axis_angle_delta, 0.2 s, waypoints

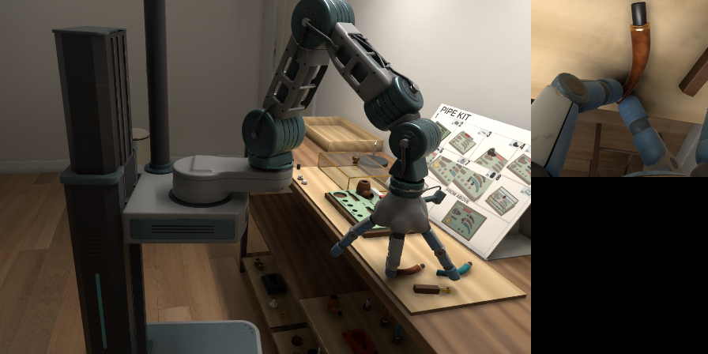R 447 -258 29, 2 -1 -100, -41 -91 0, 2, tips 0 -10 158, 114 0 146, 0 12 159, -112 0 148. Base. Camera 99 -904 474, 12 92 -37, 99 -10 6

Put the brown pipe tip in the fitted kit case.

position: 0.1 0.5 2.2; rotation: 0.00 0.00 1.00 2.0; gripper: 0.0; thumb: 0.0 0.5 -0.2; index: 0.0 0.0 0.0; middle: 0.0 -0.8 -0.4
base: 0.0 0.0 0.0
